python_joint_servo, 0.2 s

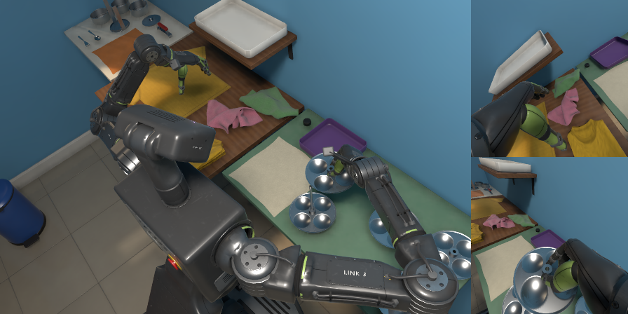R joints 90 59 -95 118 87 -39 44, 437 -94 211, -21 45 -87, 90 43 0, 7, tips 15 31 124, 15 62 125, 6 45 63, -10 42 56, -22 41 51. L joints 9 72 30 120 77 -99 20, 377 430 318, 0 0 -100, -100 0 0, 96, tips 15 12 123, 21 -106 124, 4 -106 125, -13 -107 122, -28 -104 102. Torso joints 440. Base. Camera -121 -529 1182, 33 55 -77, 72 -67 -18
right.servo_j([1.578, 1.024, -1.666, 2.059, 1.519, -0.682, 0.776])
right.gripper.move(0.007)
right.move_thumb(0.015, 0.031, 0.124)
right.move_index(0.015, 0.062, 0.125)
right.move_middle(0.006, 0.045, 0.063)
right.move_ring(-0.010, 0.042, 0.056)
right.move_little(-0.022, 0.041, 0.051)
left.servo_j([0.164, 1.253, 0.525, 2.086, 1.337, -1.727, 0.344])
left.gripper.move(0.096)
left.move_thumb(0.015, 0.012, 0.123)
left.move_index(0.021, -0.106, 0.124)
left.move_middle(0.004, -0.106, 0.125)
left.move_ring(-0.013, -0.107, 0.122)
left.move_little(-0.028, -0.104, 0.102)
torso.move(0.440)
base.move(0.000, 0.000, 0.000)

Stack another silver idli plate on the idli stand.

right.servo_j([1.603, 1.054, -1.694, 2.223, 1.372, -0.689, 0.980])
right.gripper.move(0.000)
right.move_thumb(0.017, 0.046, 0.120)
right.move_index(0.018, 0.048, 0.120)
right.move_ring(-0.010, 0.042, 0.057)
right.move_little(-0.021, 0.041, 0.052)
left.servo_j([0.166, 1.255, 0.523, 2.085, 1.337, -1.725, 0.344])
